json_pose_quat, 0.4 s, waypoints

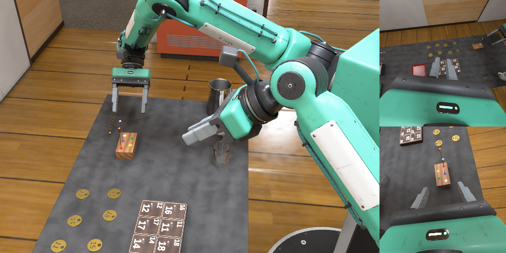R 340 -675 93, 54 46 -70, 64 -77 0, 76. L 545 -222 369, 36 -68 -64, -92 -37 -13, 16. Camera 966 166 830, -57 -54 -61, -69 72 1
{"right": {"position": [0.340, -0.675, 0.093], "rotation": [0.131, -0.867, -0.317, -0.361], "gripper": 0.076}, "left": {"position": [0.545, -0.222, 0.369], "rotation": [0.186, 0.736, -0.529, 0.380], "gripper": 0.016}}

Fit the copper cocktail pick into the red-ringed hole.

{"right": {"position": [0.327, -0.687, 0.133], "rotation": [0.132, -0.867, -0.316, -0.362]}, "left": {"position": [0.545, -0.223, 0.369]}}
